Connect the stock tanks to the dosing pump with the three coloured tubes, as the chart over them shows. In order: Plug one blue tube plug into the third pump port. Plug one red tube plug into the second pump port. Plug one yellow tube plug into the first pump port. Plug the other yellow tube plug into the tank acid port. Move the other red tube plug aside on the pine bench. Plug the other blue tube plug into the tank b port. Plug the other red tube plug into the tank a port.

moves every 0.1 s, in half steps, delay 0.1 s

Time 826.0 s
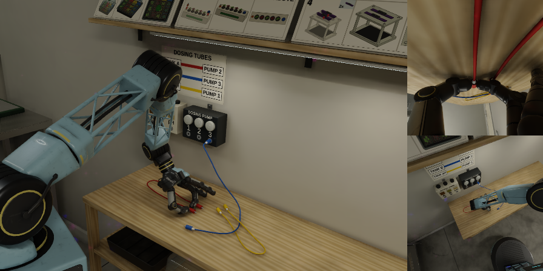C522 R498699560553578468564488576007t500482658i530618663m500512661r470614666e470557507

R492458487t500508496i500494504m500488494r500497502
R481452474t500509495i500495503m500487493r500496502
R469456458i500493504r500494504e493448477
R462464449i500492505m500486492r500492505e493448475
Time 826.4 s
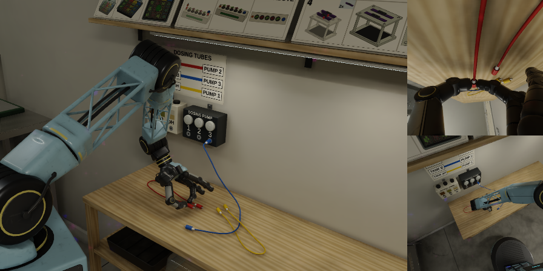C522 R494690554553578468564488576007t500482659i530609668m500512661r470609669e468547502

R460470447t500510494i500492505m500485491r500492505e491454479
R464474451t500511494i500493504m500484491r500493504e488458480
R471478460i500495503m500484490e490468485
R478484469t500512493i500498501m500483489e495478487
